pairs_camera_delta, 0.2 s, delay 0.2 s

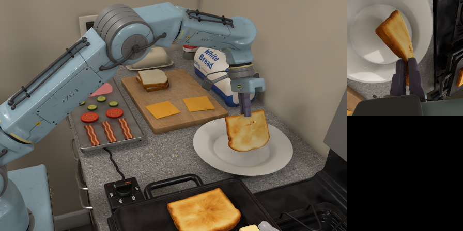R 186 -10 978, 13 98 15, 32 10 -94, 5. Base. Camera 626, 1 -85 -52

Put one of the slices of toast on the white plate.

position x=+0 y=+22 z=+33 rotation rx=+0.0 ry=+0.2 rz=-0.5 grip=+2 | base forward=+0 left=+0 turn_left=+0.0
